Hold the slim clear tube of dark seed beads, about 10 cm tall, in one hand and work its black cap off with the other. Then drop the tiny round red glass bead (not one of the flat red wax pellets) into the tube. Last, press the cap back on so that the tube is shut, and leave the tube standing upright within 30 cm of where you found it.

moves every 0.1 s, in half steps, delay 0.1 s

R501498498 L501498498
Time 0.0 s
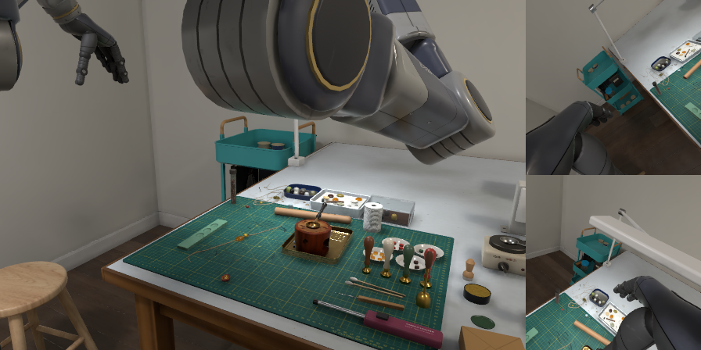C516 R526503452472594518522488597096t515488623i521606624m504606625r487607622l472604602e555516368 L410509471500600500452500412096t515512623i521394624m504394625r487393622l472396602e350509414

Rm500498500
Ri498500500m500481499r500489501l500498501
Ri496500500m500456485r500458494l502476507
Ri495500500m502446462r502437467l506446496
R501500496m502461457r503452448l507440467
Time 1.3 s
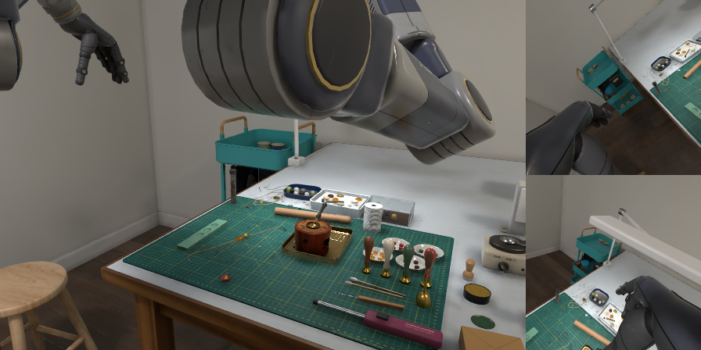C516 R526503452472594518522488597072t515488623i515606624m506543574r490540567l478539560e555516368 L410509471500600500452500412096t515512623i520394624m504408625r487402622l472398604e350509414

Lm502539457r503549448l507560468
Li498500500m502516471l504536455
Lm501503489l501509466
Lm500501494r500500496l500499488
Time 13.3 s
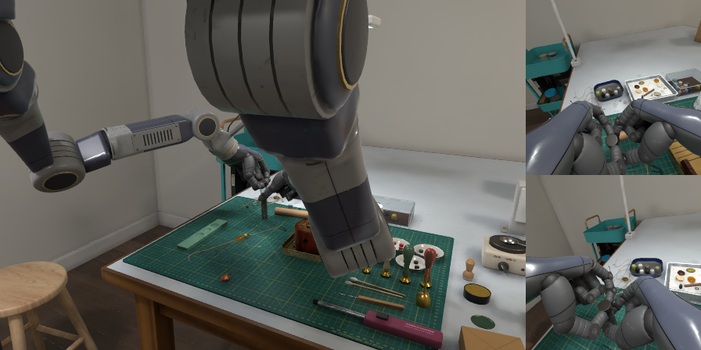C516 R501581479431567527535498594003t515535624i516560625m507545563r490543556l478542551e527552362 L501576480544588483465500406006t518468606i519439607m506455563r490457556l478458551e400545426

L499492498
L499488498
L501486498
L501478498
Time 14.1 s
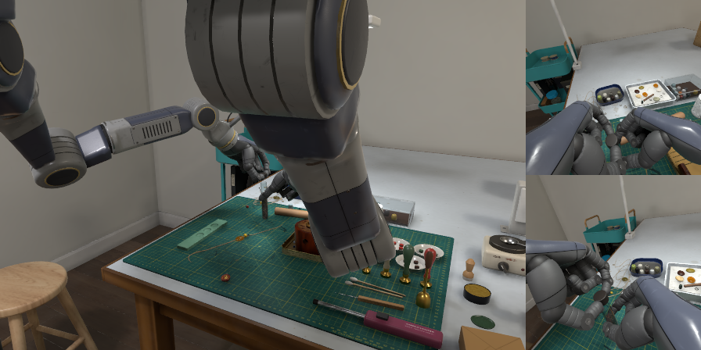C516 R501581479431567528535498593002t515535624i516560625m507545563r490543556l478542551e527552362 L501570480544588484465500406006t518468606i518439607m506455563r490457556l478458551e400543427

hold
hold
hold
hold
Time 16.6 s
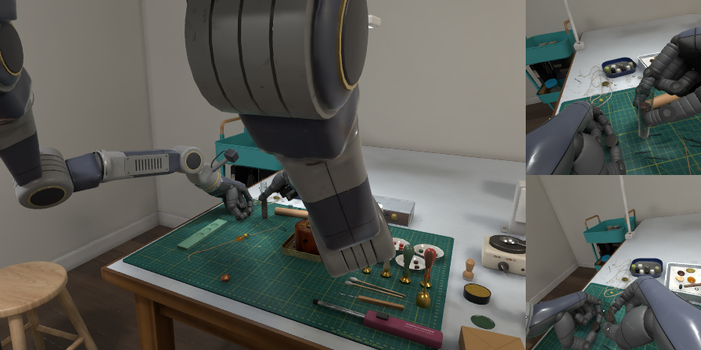C516 R501581480431567528535498593003t515535624i516561625m507545563r490544556l478542551e527552362 L490599486544588483465500406007t518469607i518439608m506455563r490457556l478458551e397551419

Lt500497499i501505498
Lt500499499i500502499
Lt500501500i500499500
Lt500502500i500498500
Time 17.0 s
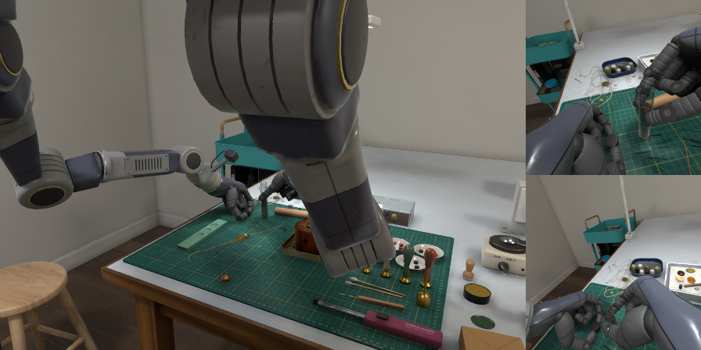C516 R501581480431567528535498593003t515535624i516561625m507545563r490544556l478542551e527552362 L490599486544588483465500406007t518469607i518439608m506455563r490457556l478458551e397551419

Lt500504501i500497500
Lt499505500i499496500
Lt499506501i499494500m500501505r500501502l500502504
Lt499505500i499495500m500502507r500502506l500501503
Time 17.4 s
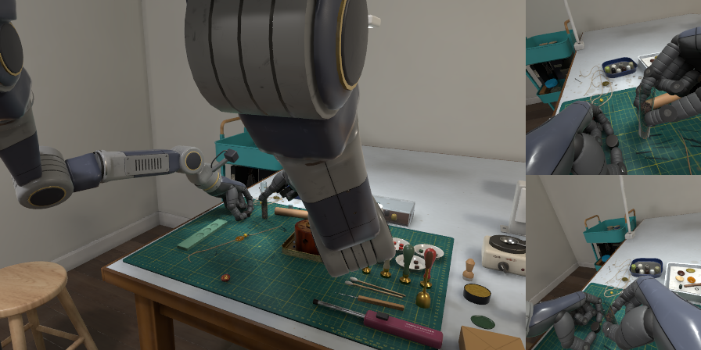C516 R501581480431567528535498593003t515535624i516561625m507545563r490544556l478542551e527552362 L490599486544588483465500406012t518472607i518435608m506455563r490457556l478458551e397551419

L499498498t499503500i500496500m500501508r500501504l501502506
L501488498i500498500m500500506l501500503
L500476500501500502500t499499500i500501500m500499505r500501505l501501505
L500464506505500509500t500496499i500505499m500499500r500501503l500500501
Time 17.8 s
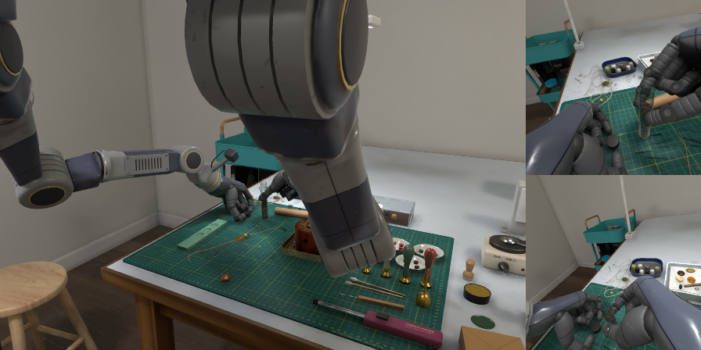C516 R501581480431567528535498593003t515535624i516561625m507545563r490544556l478542551e527552362 L490598486544588483465500406018t517476606i517430608m506457572r490459561l479460556e397551419

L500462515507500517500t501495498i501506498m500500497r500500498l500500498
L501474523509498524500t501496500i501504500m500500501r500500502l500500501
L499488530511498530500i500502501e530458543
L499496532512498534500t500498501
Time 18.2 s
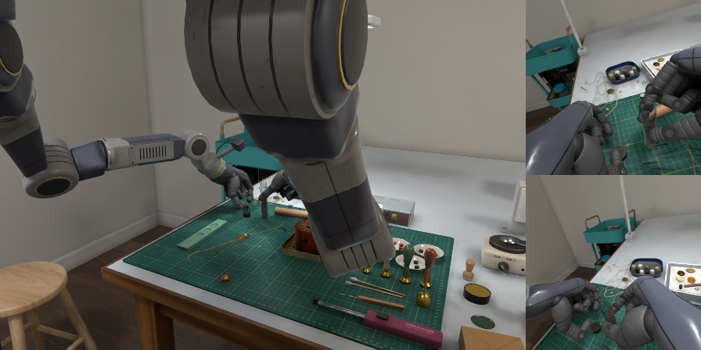C516 R501581480431567528535498593003t515535624i516561625m507545563r490544556l478542551e527552362 L489592489533593488465500406011t518472605i518436606m506457572r490460563l478460557e399546424

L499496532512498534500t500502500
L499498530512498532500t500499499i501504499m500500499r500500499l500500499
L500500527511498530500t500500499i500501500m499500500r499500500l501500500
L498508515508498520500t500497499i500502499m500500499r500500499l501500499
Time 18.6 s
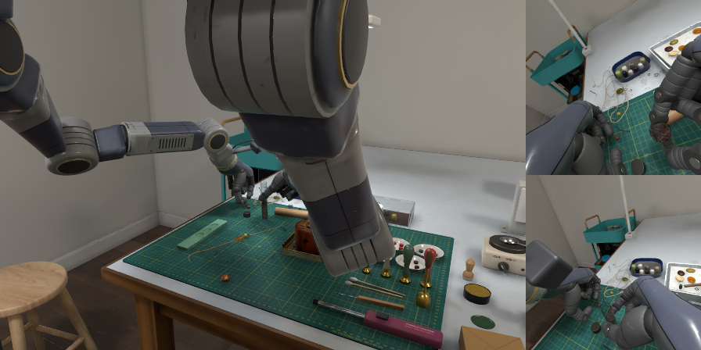C516 R501581480431567527535498593003t515535624i516561625m507545563r490544556l478542551e527552362 L488592497509599496467500406010t518471606i518437607m506456574r490460566l478461559e407538432

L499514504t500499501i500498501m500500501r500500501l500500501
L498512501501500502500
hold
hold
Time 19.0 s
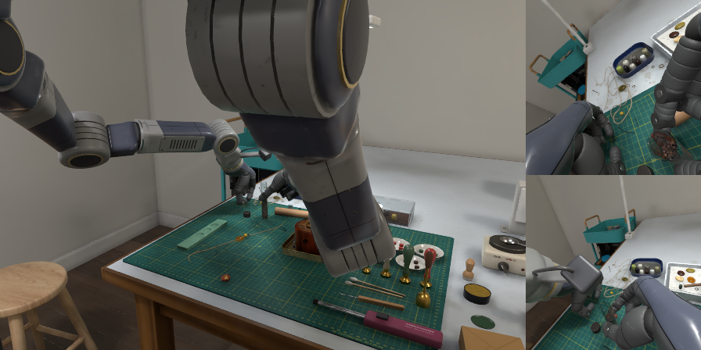C516 R501581480431567528535498593003t515535624i516561625m507545563r490544556l478542551e527552362 L488594500500600500468500405008t518469606i518437608m506457574r490460566l478461560e412536433

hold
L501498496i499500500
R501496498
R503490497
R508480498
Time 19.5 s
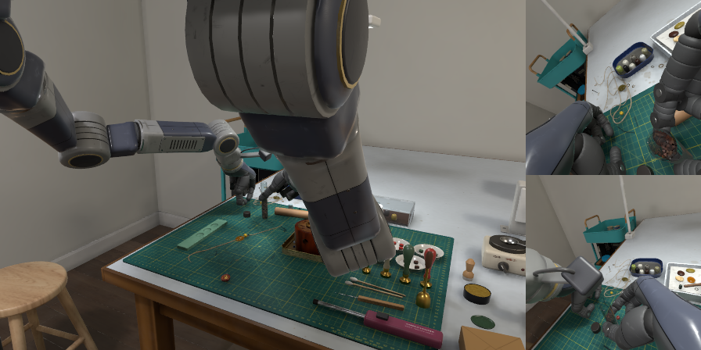C516 R501580480431567528535498593003t515535624i516561625m507545563r490544556l478542551e527552362 L488594500500600500468500405008t518469606i518436608m506457574r490460566l478461560e412536433

R522468496 L505498494
R540460494498500501500 L510496491
R563470494 L518496482
R580482495 L525494474
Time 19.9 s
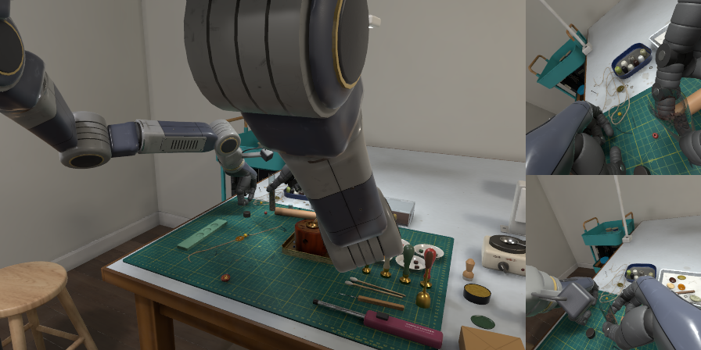C516 R508574479431567527536499593003t515535624i516561625m507545563r490544556l478542551e530550362 L489594499500600500468500405008t518469606i518436608m506457574r490460566l478461560e412536433

R577490493e531478507 L534496467
R565490495498500501500 L539496463
R544494495 L535500464e525496501
R526494496 L527502471
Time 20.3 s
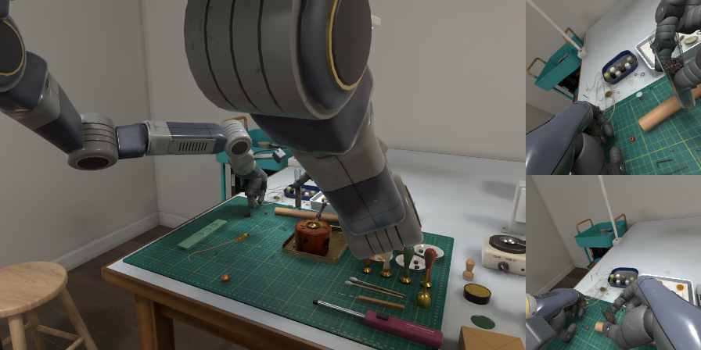C516 R523572478431567526536500593003t515535624i516561625m507545563r490544556l478542551e536546363 L497594492500600500468500405008t518469606i518436608m506457574r490460566l478461560e416537432

R511496497 L519500480
L511500486
L505500494
hold
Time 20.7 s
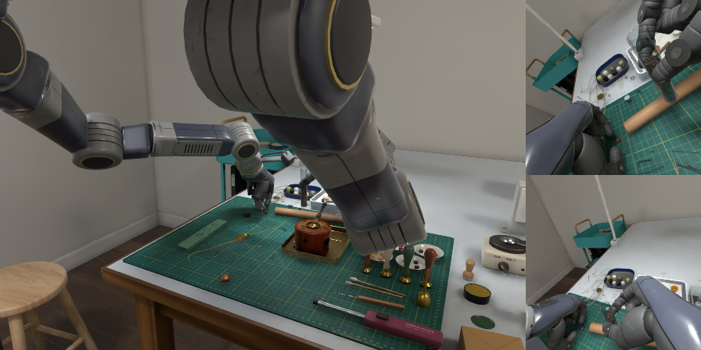C516 R526571478431567526536500593003t515535624i516561625m507545563r490544556l478542551e537545363 L501594488500600500468500405008t518469606i518436608m506457574r490460566l478461560e418537432

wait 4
L498498499
hold
hold
hold
L501500502
L501504504
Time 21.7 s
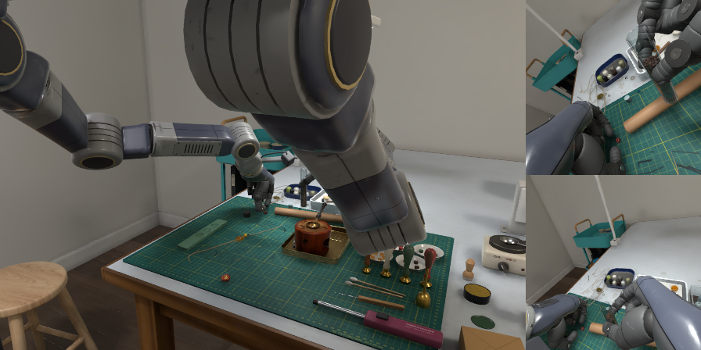C516 R526572478431567526536500593003t515535624i516561625m507545563r490544556l478542551e537545363 L500594488500600500468500405008t518469606i518436608m506457574r490460566l478461560e419537432

L500512506
L500518506
L501516504
L502510499
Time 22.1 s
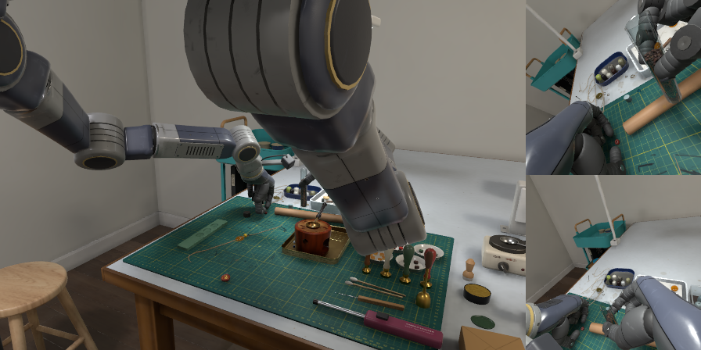C516 R526572478431567526536500593003t515535624i516561625m507545563r490544556l478542551e537545363 L501597490500600500468500405008t518469606i518436608m506457574r490460566l478461560e420537432

L499504498
hold
hold
hold
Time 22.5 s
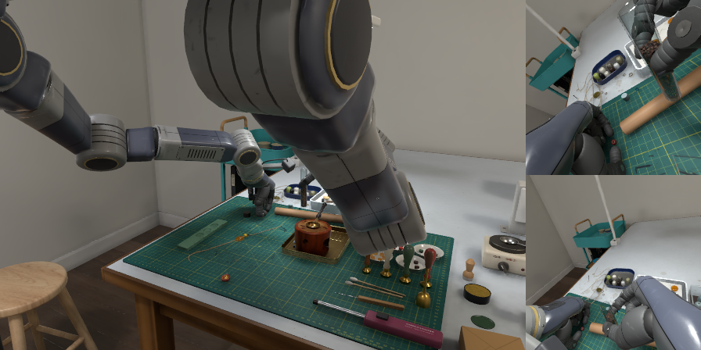C516 R526572478431567526536500593003t515535624i516561625m507545563r490544556l478542551e537545363 L501599490500600500467500405008t518469606i518436608m506457574r490460566l478461560e421537431

L499500498
L499502498
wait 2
Lt500496500i501504500
Lt500495500i501505500
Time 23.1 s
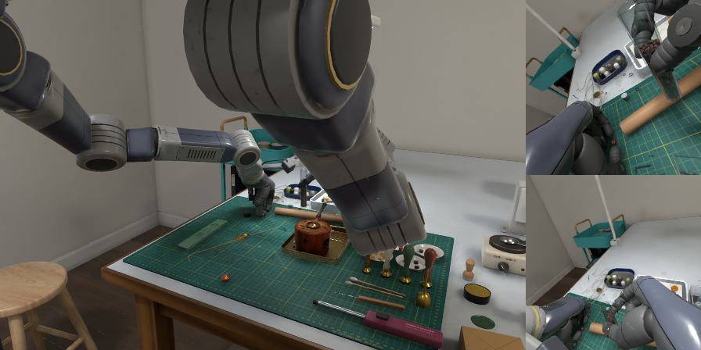C516 R526572478431567526536500593003t515535624i516561625m507545563r490544556l478542551e537545363 L501599490500600500468500405008t518469606i518437608m506457574r490460566l478461560e421537431

Li501505500
Li500505500
Lt500499500i500505500
Lt500499500i500505500
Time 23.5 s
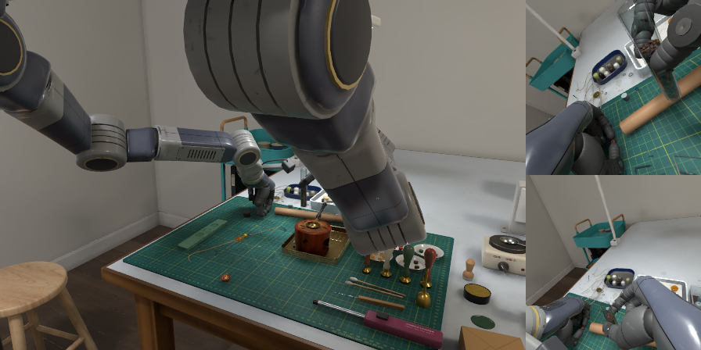C516 R526572478431567526536500593003t515535624i516561625m507545563r490544556l478542551e537545363 L501599490500600500468500405000t518464607i519443608m506457574r490460566l478461560e421537431

Lt500498500i501505500
Lt500500499i500501499
L498502499t500498498i500502498m500500497r500500497l501500498
hold
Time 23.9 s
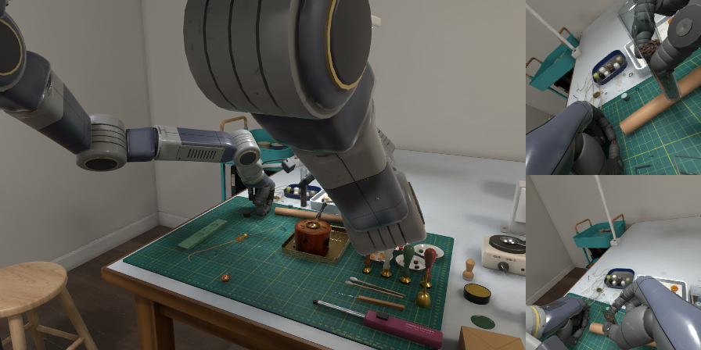C516 R526572478431567526536500593003t515535624i516561625m507545563r490544556l478542551e537545363 L501599490500600500468500405000t517464606i519445608m506457574r490460566l478461560e421537431

Lt501496498i501503499m500500497r500500497l501500497
L499502498m500500497r500500497
Lm500500497r500500497l500500498
Lt500497499i500503499m500500497r500500497l500500498
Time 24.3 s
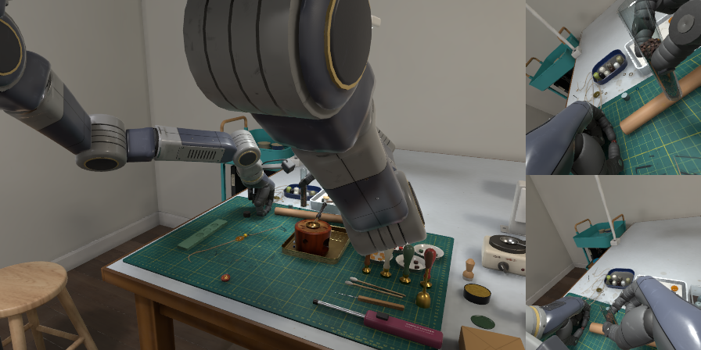C516 R526571478431567526536500593003t515535624i516561625m507545563r490544556l478542551e537545363 L501599490500600500468500405000t518464606i519446607m506456570r490460562l479461556e421537431

hold
L499502496m500500497r500499498l500499498
hold
hold
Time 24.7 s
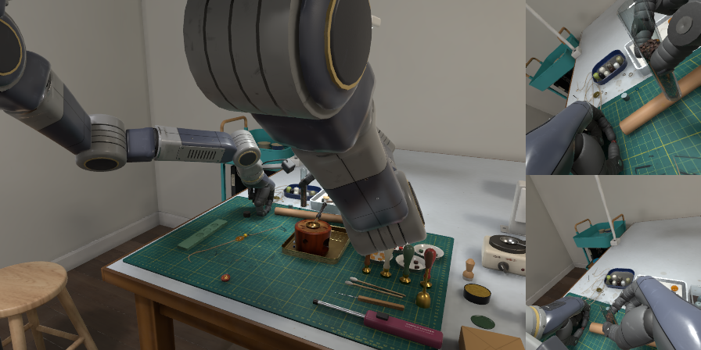C516 R526572478431567526536500593003t515535624i516561625m507545563r490544556l478542551e537545363 L501599490500600500467500405000t517464606i519445607m506456566r490460559l479460554e421537431

L499496498t501497499m500499499r500499499l500499498
L499492498
L499484498
L498476499r499499499
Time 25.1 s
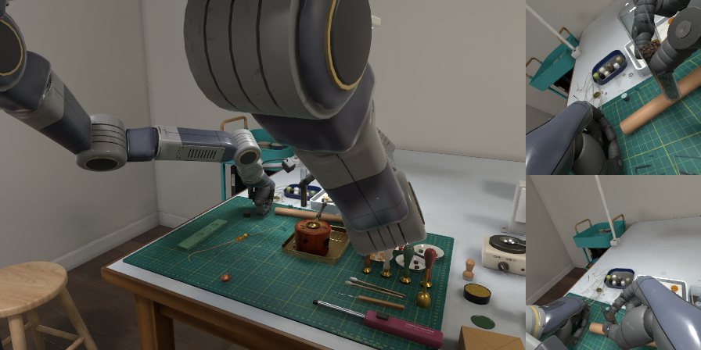C516 R526572478431567526536500593003t515535624i516561625m507545563r490544556l478542551e537545363 L501598490500600500468500405000t518464606i519446608m506456565r490459558l478459552e421537431

L499476498
L499482498
L499490498
hold
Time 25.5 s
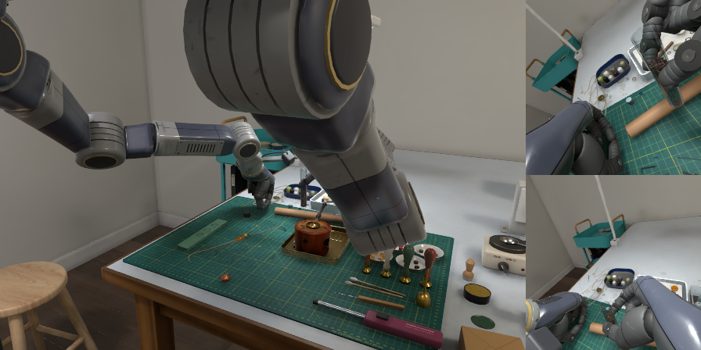C516 R526571478431567526536500593003t515535624i516561625m507545563r490544556l478542551e537545363 L501594490500600500468500405000t518464606i519446608m506455565r490458557l478459552e420536432

hold
L499488498
L501478496499500498500
L506464494498500492500
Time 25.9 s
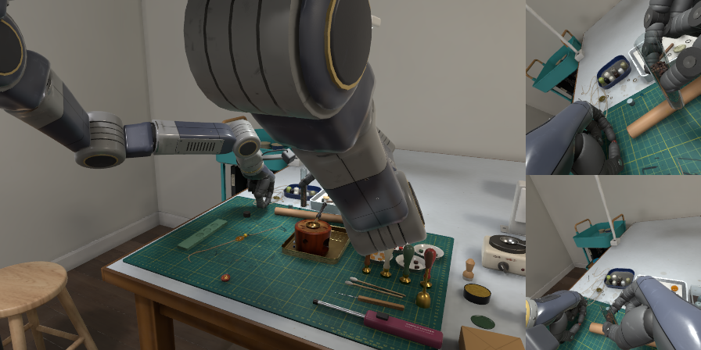C516 R526572478431567526536500593003t515535624i516561625m507545563r490544556l478542551e537545363 L501593490500600500467500405000t518464606i519446608m506455565r490458557l478459552e420536432

L514452492495500485500
L519442488493502477500
L524436484489502472500e483494505
L526434484488502468500e485494505
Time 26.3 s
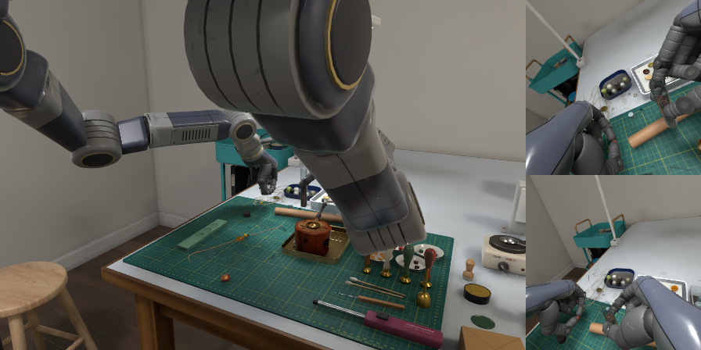C516 R526572478431567526536500593003t515535624i516561625m507545563r490544556l478542551e537545363 L505582488514599495467500406000t518464606i519446608m506455565r490458557l478459552e417536433

L529434485488502468500e490498501
L528436483489502470500e494502500
L530438482489502470500e498502501
L536448481490500474500e506502498
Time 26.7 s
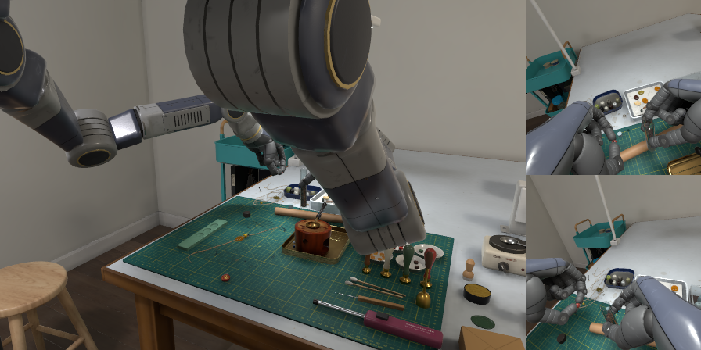C516 R526572478431567526536500593003t515535624i516561625m507545563r490544556l478542551e537545363 L512567484536592487465500406000t518464606i519446608m506455565r490458557l478459552e414535433

R499498498 L544462478493500477500e516500499
L547486477496502487500
L544506480
Rt500509497 L531514486
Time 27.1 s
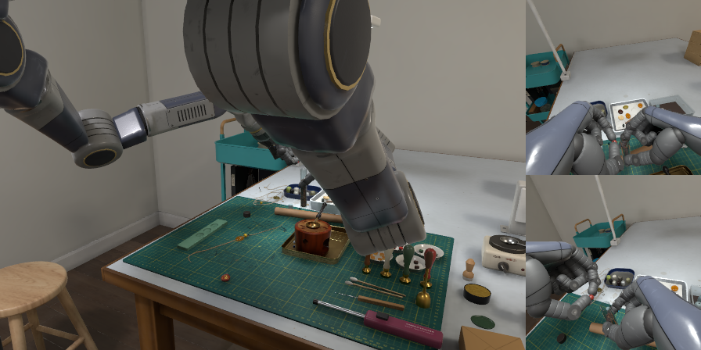C516 R526572478431567526536500593003t515535624i516561625m507545563r490544556l478542551e537545363 L522561480548586482465500407000t518464606i519446608m506455565r490458557l478459552e417535433

L515514493
hold
L499502496
hold
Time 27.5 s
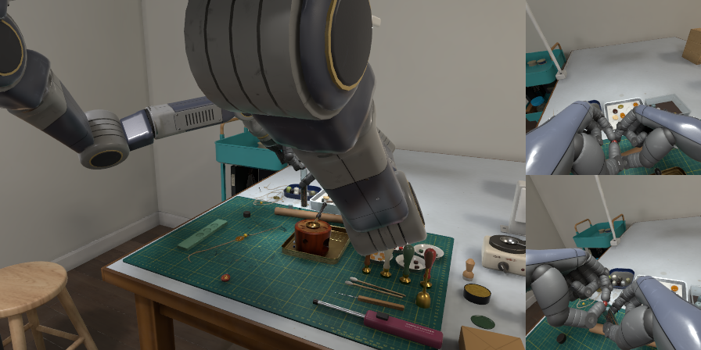C516 R526572478431567526536500593003t514535624i516561625m507545563r490544556l478542551e537545363 L526564479548586482465500406000t518464606i519446608m506455565r490458557l478459552e420536433

hold
hold
hold
Lt500498500i500502499
Lt500501500i500501500
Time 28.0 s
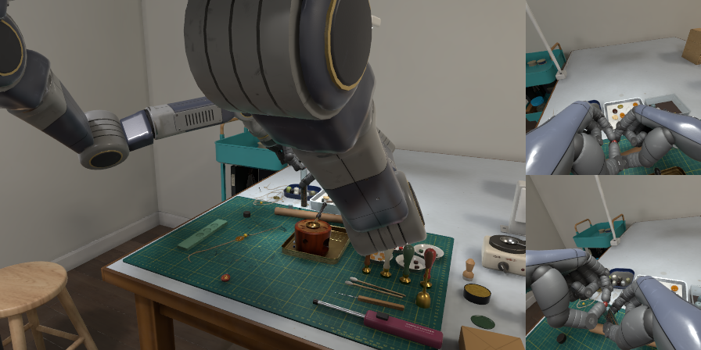C516 R526572478431567526536500593003t514535624i516561625m507545563r490544556l478542551e537545363 L526564479548586482465500406000t518464606i519446608m506455565r490458557l478459552e420536433

Lt500502500i500498500
Lt500503500i500497500
Lt500505500i499492500m500500502r500500502l500500502
Lt500503500m500501505r500500503l501502503
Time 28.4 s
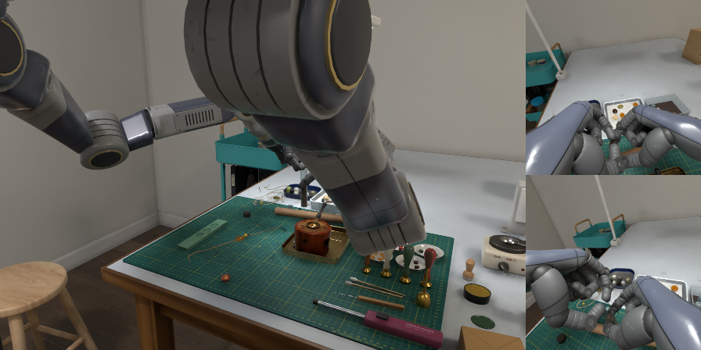C516 R526572478431567526536500593003t514535624i516561625m507545563r490544556l478542551e537545363 L526564479548586482465500406002t518466606i519443608m506455565r490458557l478459552e420536433

Lm500501507r500500504l501502503
Lr500500503l500501502
Ll500500502
Lm500500502r500500502
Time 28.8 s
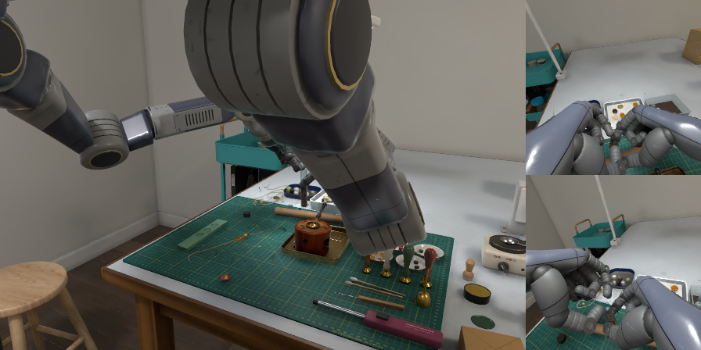C516 R526572478431567526536500593003t514535624i516561625m507545563r490544556l478542551e537545363 L526564479548586482465500406007t518468606i518437608m506457572r490458562l478460555e420536433

Lm500500502r500500502l500500502
Lr500500502
Ll500500502
Lr500501501
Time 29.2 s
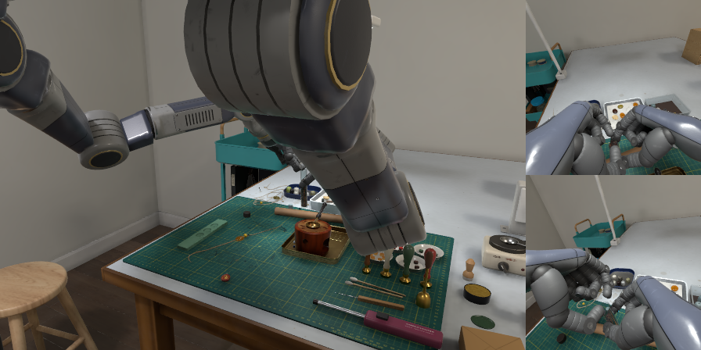C516 R526572478431567526536500593003t514535624i516561625m507545563r490544556l478542551e537545363 L526564479548586482465500406007t518468606i518437608m506457574r490458564l478461558e420536433

Ll501500501
Lr500501501l501500501
hold
Lr500501501
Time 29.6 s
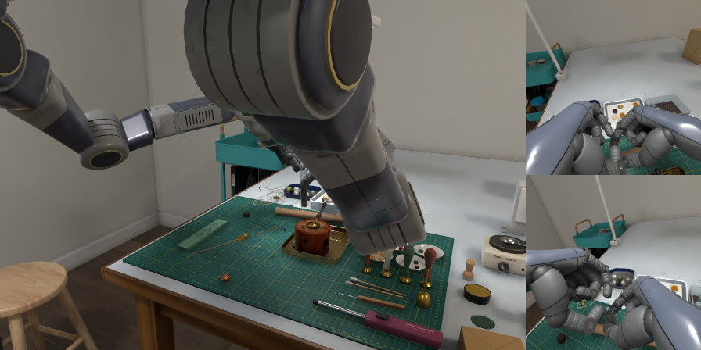C516 R526572478431567526536500593003t514535624i516561625m507545563r490544556l478542551e537545363 L526564479548586482465500406007t518468606i518437608m506457574r490459565l479461559e420536433

hold
hold
hold
hold
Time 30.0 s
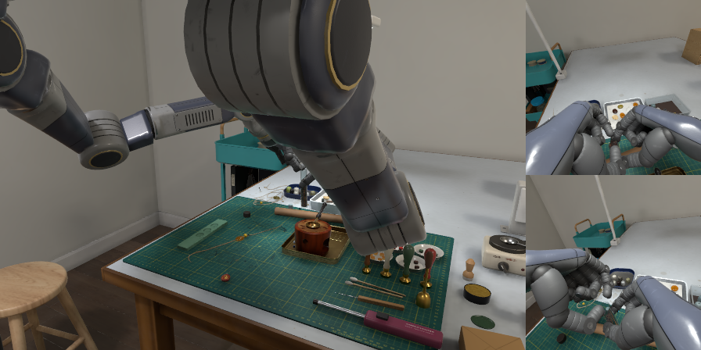C516 R526572478431567526536500593003t514535624i516561625m507545563r490544556l478542551e537545363 L526564479548586482465500406007t518468606i518437608m506457574r490460566l479461560e420536433

hold
hold
hold
hold
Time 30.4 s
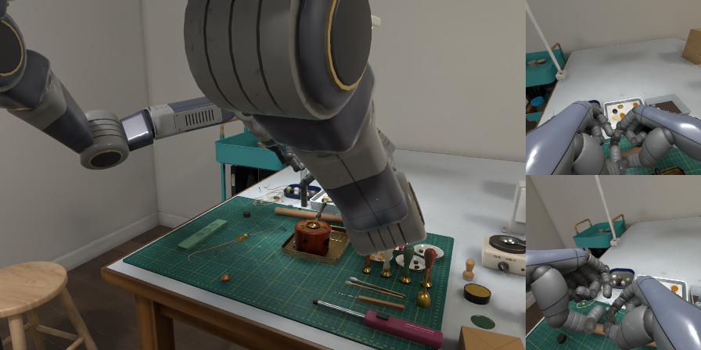C516 R526572478431567526536500593003t514535624i516561625m507545563r490544556l478542551e537545363 L526564479548586482465500406007t518468606i518437608m506457574r490460566l479461560e420536433

L490496503t499506500i499494500
L479492506t499508502i499493500
L457494511t499507501
L439504512t500503500
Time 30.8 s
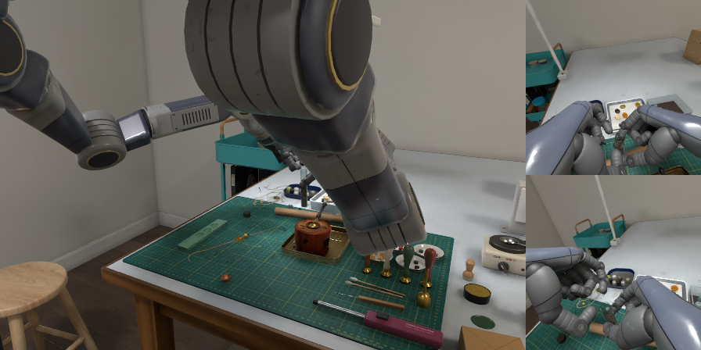C516 R526572478431567526536500593003t514535624i516561625m507545563r490544556l478542551e537545363 L523563480548586482465500406016t517475607i517432608m506457574r490460566l479461560e419536433

L430526511501500502500i500499500
L427548507501500504500e448528480
L426558506e448530474
L428560503501500504500e453532468
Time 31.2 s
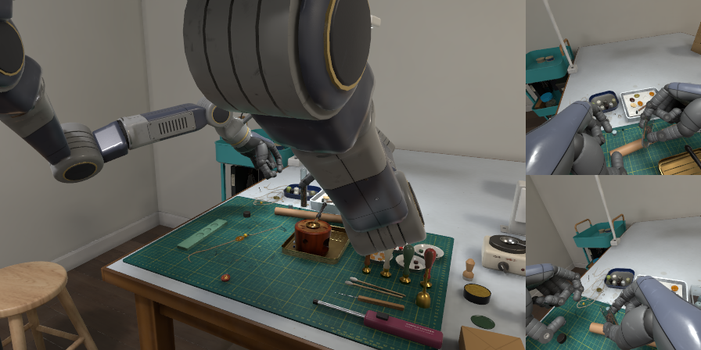C516 R526572478431567526536500593003t514535624i516561625m507545563r490544556l478542551e537545363 L507571483546587483465500406018t517476607i517430608m506457574r490460566l479461560e408542429

L428562503e459530467
L430562504501500504500e462528465
L441558505e472522471
L457554503501500502500e482516476
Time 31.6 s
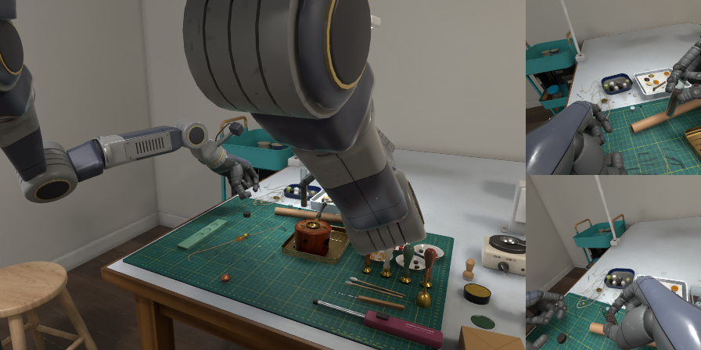C516 R526572478431567526536500593003t514535624i516561625m507545563r490544556l478542551e537545363 L492584484544588483465500406018t517476607i517430608m506457574r490460566l479461560e398549422

L477540499
L493526498
L499512498
hold
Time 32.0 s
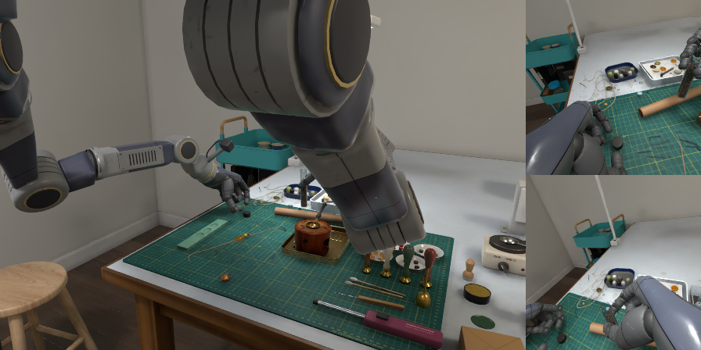C516 R526572478431567526536500593003t514535624i516561625m507545563r490544556l478542551e537545363 L487593485544588484465500406018t517476607i517430608m506457574r490460566l479461560e395552417

L499498498
hold
hold
hold
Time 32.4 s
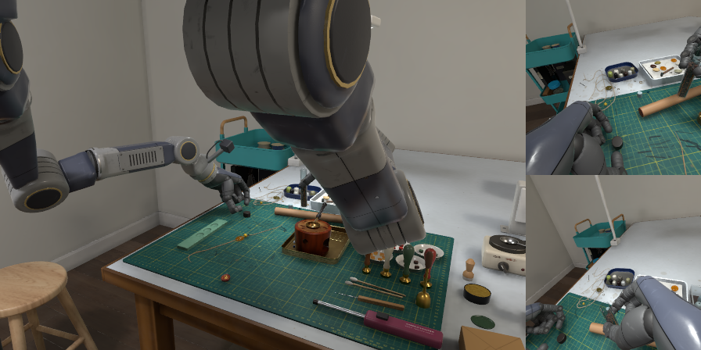C516 R526572478431567526536500593003t514535624i516561625m507545563r490544556l478542551e537545363 L487593485544588484465500406018t517476607i517430608m506457574r490460566l479461560e395552417

hold
hold
hold
hold
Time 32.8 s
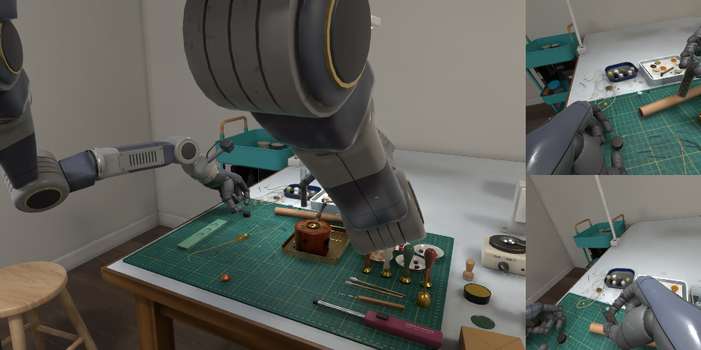C516 R526572478431567526536500593003t514535624i516561625m507545563r490544556l478542551e537545363 L487593485544588484465500406018t517476607i517430608m506457574r490460566l479461560e395552417

hold
hold
hold
hold
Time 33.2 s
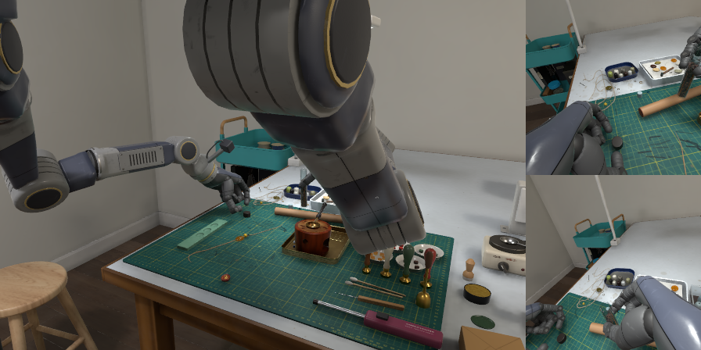C516 R526572478431567526536500593003t514535624i516561625m507545563r490544556l478542551e537545363 L487593485544588484465500406018t517476607i517430608m506457574r490460566l479461560e395552417

Lt500499500i500501500
L502502499
L506506500
L509512502
L511516501
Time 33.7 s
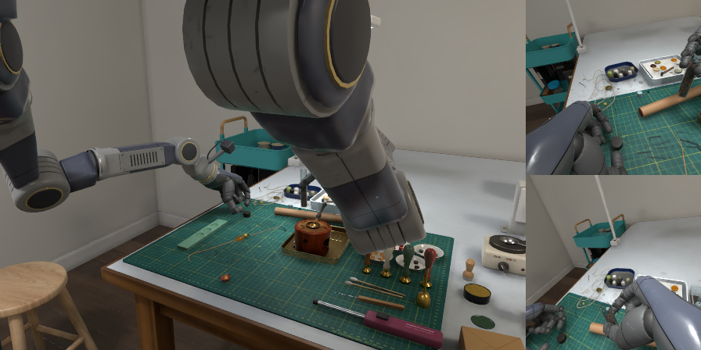C516 R526572478431567526536500593003t514535624i516561625m507545563r490544556l478542551e537545363 L488593485544588484465500406017t517476607i517431608m506457574r490460566l479461560e396552418

L509516502t500499500
L504516499
L501514498
L499508498
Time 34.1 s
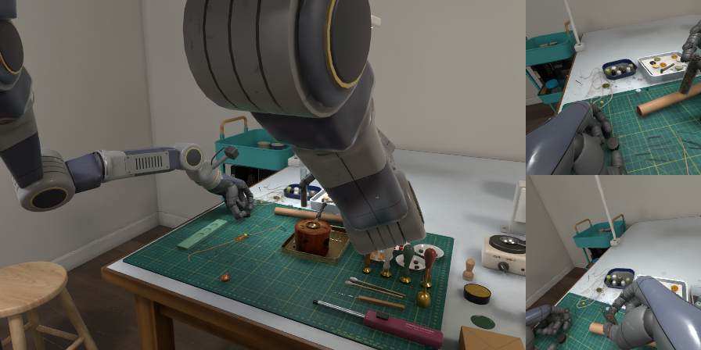C516 R526572478431567526536500593003t514535624i516561625m507545563r490544556l478542551e537545363 L490597486544588484465500406016t517475607i517431608m506457574r490460566l479461560e398552418

L499504498
hold
hold
Rt502511497i502489497 Lt500496500i500505500
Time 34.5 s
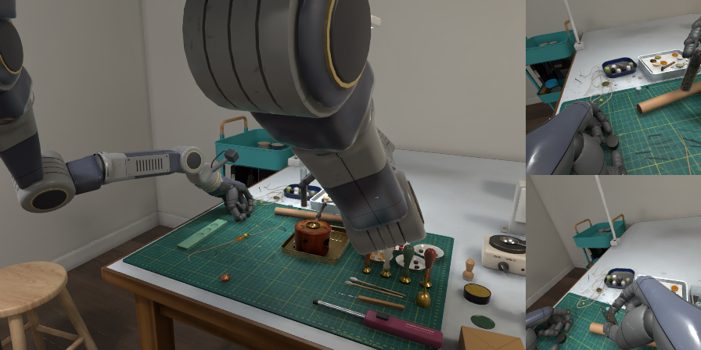C516 R526572478431567526536500593003t514535624i516561625m507545563r490544556l478542551e537545363 L490599486544588484465500406016t517475606i517431608m506457574r490460566l479461560e398552418

hold
Lt500496500i501505500
Li501505500
Lt500498500i501505500
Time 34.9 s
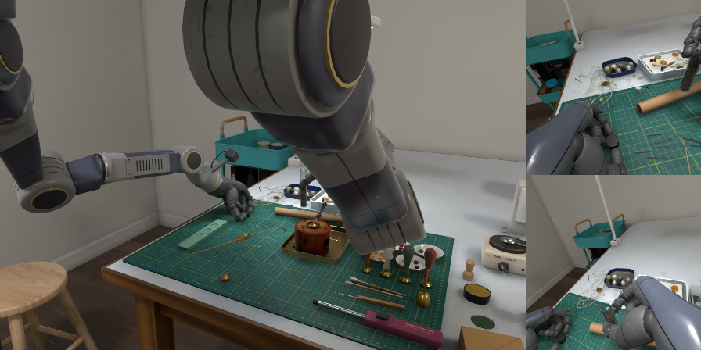C516 R526572478431567526536500593003t515535624i516561626m507545563r490544556l478542551e537545363 L490599486544588484465500406011t518472606i518436608m506457574r490460566l479461560e398552418

Lt500497500i501505500
Lt500500499i500501499
Lt500497498i500503498m500500498r500500498l500500498
Lt500496498i500504497m500500497r500500497
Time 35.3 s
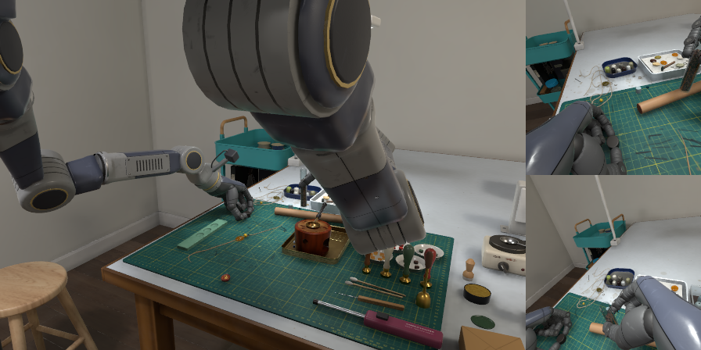C516 R526572478431567526536500593003t515535624i516561626m507545563r490544556l478542551e537545363 L490599486544588484465500406008t518471607i518439608m506457574r490460566l479461560e398552418

Lt500499499i500502499m500500497r500500497l501500497
L499494498m500500497r500500497
L499486498i500502499m500500497r500500497l501499498
L499468498502500499500m500500497l500500498
